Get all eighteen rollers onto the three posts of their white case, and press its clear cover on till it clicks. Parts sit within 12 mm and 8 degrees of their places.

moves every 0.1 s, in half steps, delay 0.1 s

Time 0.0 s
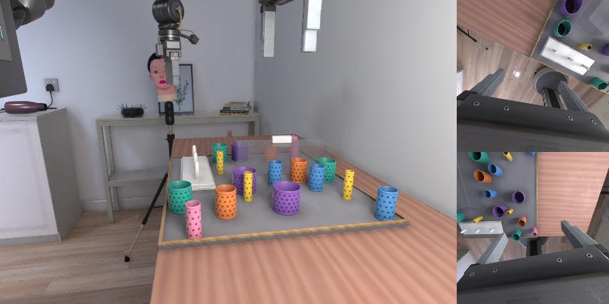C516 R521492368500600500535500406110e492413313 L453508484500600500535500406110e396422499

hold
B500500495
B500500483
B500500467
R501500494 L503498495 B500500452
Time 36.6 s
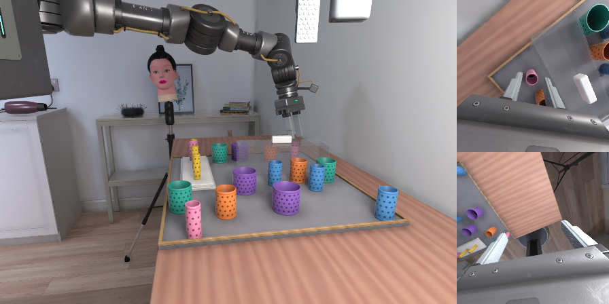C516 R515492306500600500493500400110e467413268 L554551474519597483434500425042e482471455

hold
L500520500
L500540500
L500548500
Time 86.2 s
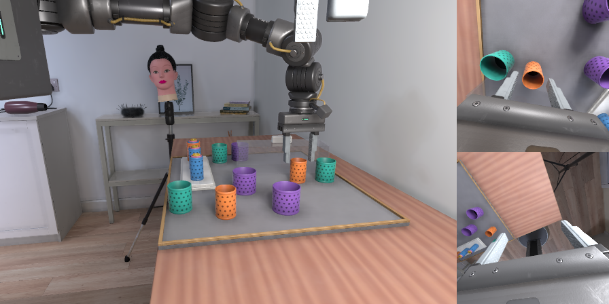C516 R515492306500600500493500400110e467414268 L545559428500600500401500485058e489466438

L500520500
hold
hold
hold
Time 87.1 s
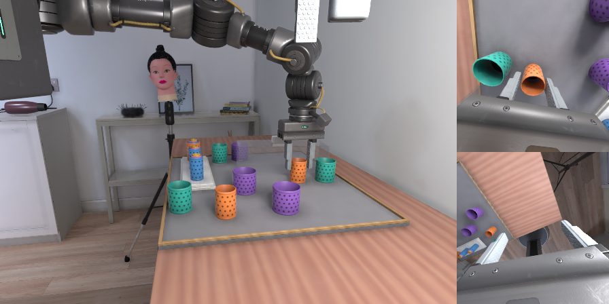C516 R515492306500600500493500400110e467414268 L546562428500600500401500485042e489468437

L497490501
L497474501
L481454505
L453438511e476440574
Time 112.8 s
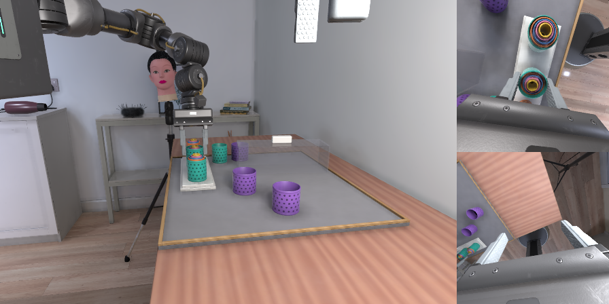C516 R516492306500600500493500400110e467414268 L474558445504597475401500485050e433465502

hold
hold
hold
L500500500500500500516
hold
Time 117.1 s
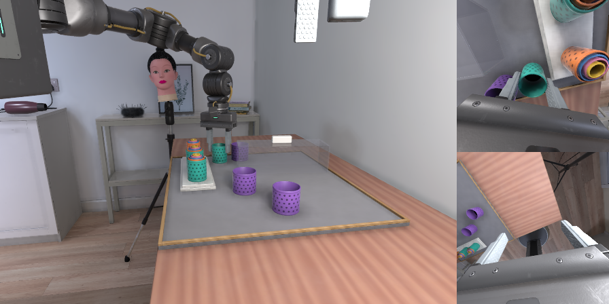C516 R515492306500600500493500400110e467413268 L491562474500600500407500537050e442464497

L492448498500494500500
L479422492500484500500
L468408487500476500500e466464514
L459406487502470501500e467460512
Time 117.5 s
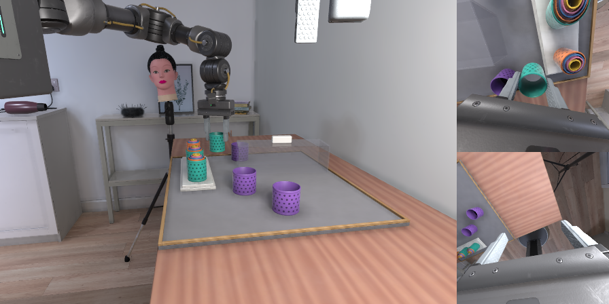C516 R515492306500600500493500400110e467413268 L486545473501600500403501525050e437459500

L453424485501466503500e467470512
L449454483499464502500e464484513
L448480482499462502500e466496514
L449494483499464502500e473506509
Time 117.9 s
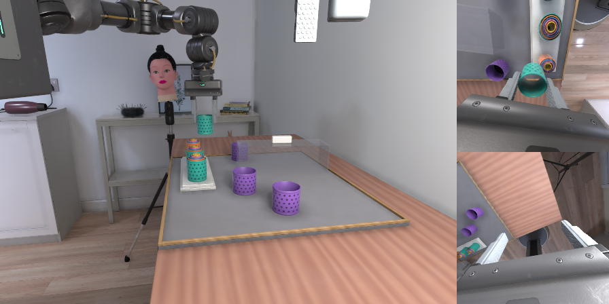C516 R515492306500600500493500400110e467414268 L477537470501600500400501502050e429455503

L458506484500470500500e480504506
L470520488500478500500e485508505
L484520492500488500500
L494510499499496502500
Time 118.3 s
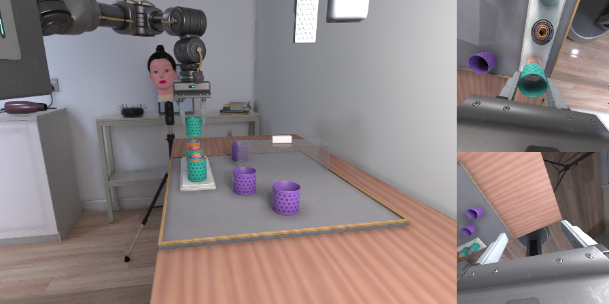C516 R515492306500600500493500400110e467414268 L470539467501600500401501485050e426457504

hold
L500500500
hold
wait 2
L500512500
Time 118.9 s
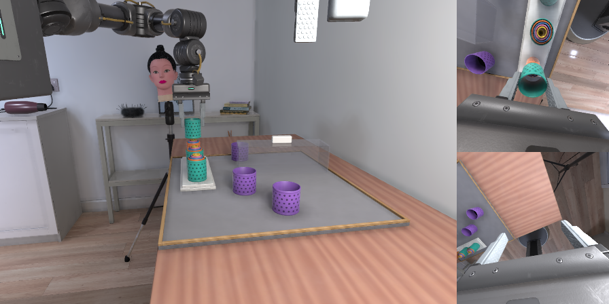C516 R515492306500600500493500400110e467414268 L470540467500600500401500485050e426457504

L500526500
L501544498
L501556498
L500564500
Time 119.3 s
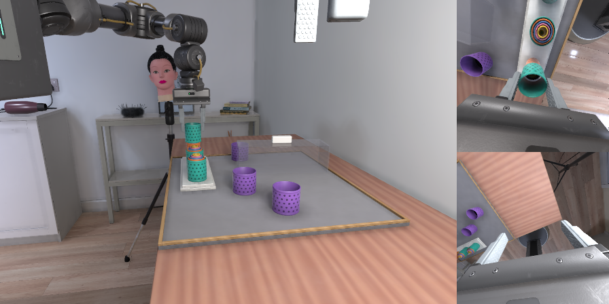C516 R515492306500600500493500400110e467414268 L471548467500600500401500485050e428459504

L499562502
L500546500
L498528499
L498512499
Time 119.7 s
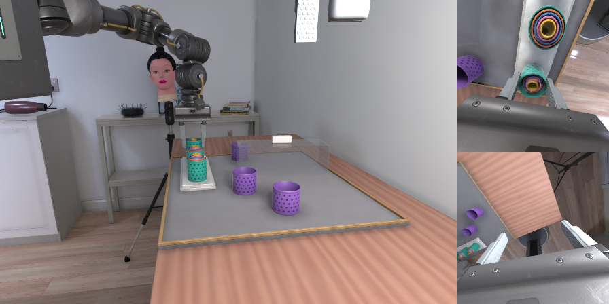C516 R515492306500600500493500400110e467414268 L470558467500600500401500485050e430462503

L500504500
hold
hold
L500500500500500500524
L498498499
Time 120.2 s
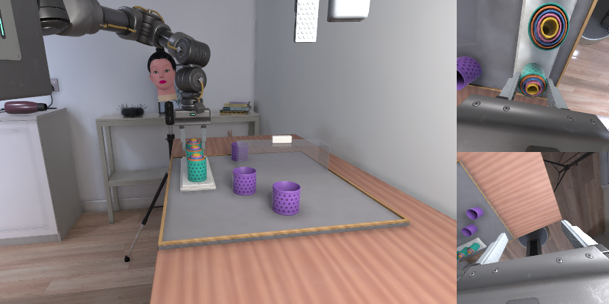C516 R515492306500600500493500400110e467414268 L470559467500600500401500485050e430462503

hold
L501498498
L501496498
L500484500
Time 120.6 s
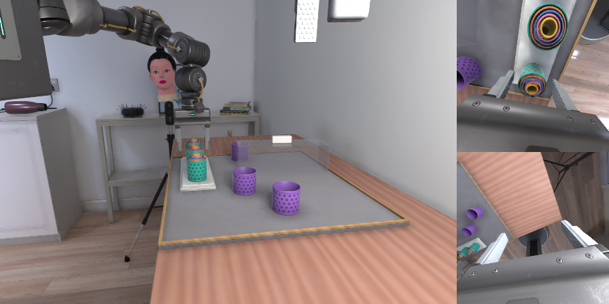C516 R515492306500600500493500400110e467414268 L470559467500600500401500485074e430462503

L502466501
L516446505
L533438511
L564456523
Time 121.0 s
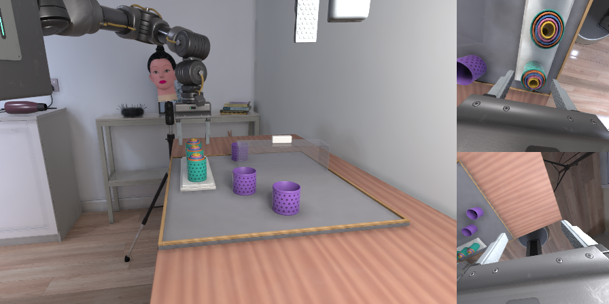C516 R515492306500600500493500400110e467414268 L473550468500600500401500485074e429459503

L589482531
L600504536
L600516536
L598524535e574494459
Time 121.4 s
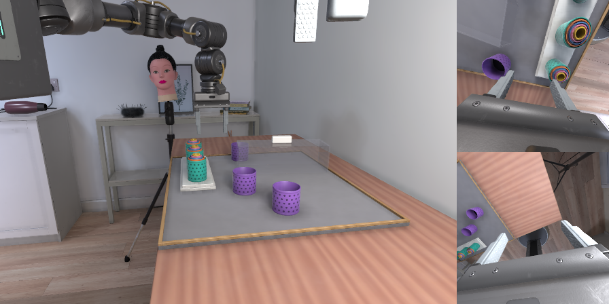C516 R516492306500600500493500400110e467414268 L491547474500600499401500485074e442457498

L591528532
L567530525
L540530515
L519520507
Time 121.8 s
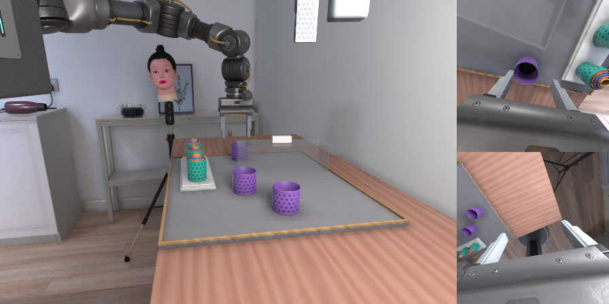C516 R516492306500600500493500400110e467414268 L508554480500600500401499485074e453458490

hold
hold
hold
hold
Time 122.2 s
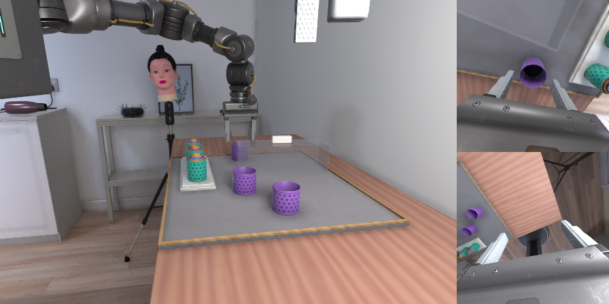C516 R515492306500600500493500400110e467413268 L508555480500600500401500485074e454459490

L500520500
L498538499
L497542501
L500534500
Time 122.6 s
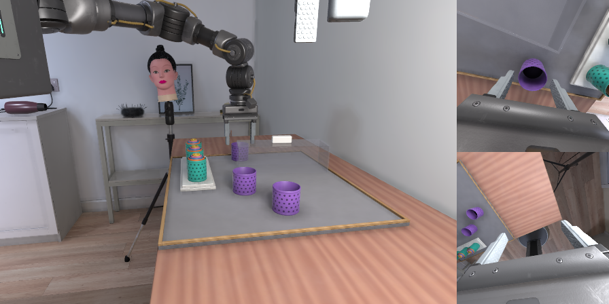C516 R515492306500600500493500400110e467413268 L508560480500600500401500485074e455462489

L500520500
hold
hold
L498498499
